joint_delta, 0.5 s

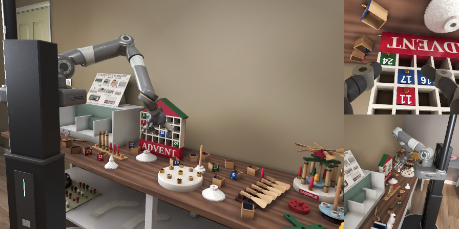R joints 29 63 -50 119 -45 -81 -28, 347 -462 192, 57 -12 -81, 20 98 0, 61, tips 0 -43 176, 30 125 157, 0 41 178, -30 123 159. Torso joints 936. Base. Camera -848 -867 517, 95 28 -16, 29 -96 5

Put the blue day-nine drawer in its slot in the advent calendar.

R514486470504527593602499t500500500i500500500m500500499r500503498 T499 B500500500
